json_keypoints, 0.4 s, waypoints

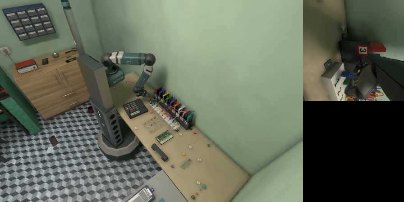R 300 -322 64, -7 -71 -70, 99 -15 6, 12, tips 18 27 106, 17 66 108, 6 43 77. Base. Camera -541 -1028 1249, 51 46 -73, 68 -73 1
{"arm": {"points": [307.7, -236.2, 148.1, 283.9, -319.2, 63.1, 315.7, -323.9, 65.0], "thumb": [17.7, 27.4, 106.3], "index": [17.3, 66.0, 108.3], "middle": [6.2, 43.3, 77.0]}, "base": [0.0, 0.0, 0.000]}

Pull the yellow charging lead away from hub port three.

{"arm": {"points": [305.7, -227.5, 154.1, 283.1, -310.7, 69.2, 314.0, -315.0, 71.0], "thumb": [17.7, 27.6, 106.2], "index": [17.0, 65.3, 108.2], "middle": [6.0, 43.3, 74.4]}, "base": [0.1, 0.0, 0.000]}
